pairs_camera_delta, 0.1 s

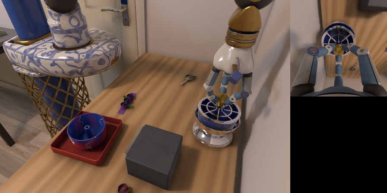R 206 1 485, 2 78 62, -64 -47 61, 21, tips 0 -18 146, 16 9 146, -17 10 146. Base. Camera 1256, -3 -78 -62

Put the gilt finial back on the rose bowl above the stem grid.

position x=+0 y=+2 z=+1 rotation rx=+0.7 ry=+17.2 rz=+13.7 grip=-15 thumb thumb_x=+0 thumb_y=+20 thumb_z=-11 index index_x=-26 index_y=-15 index_z=-17 middle middle_x=+25 middle_y=-15 middle_z=-17 | base forward=+0 left=+0 turn_left=+0.0
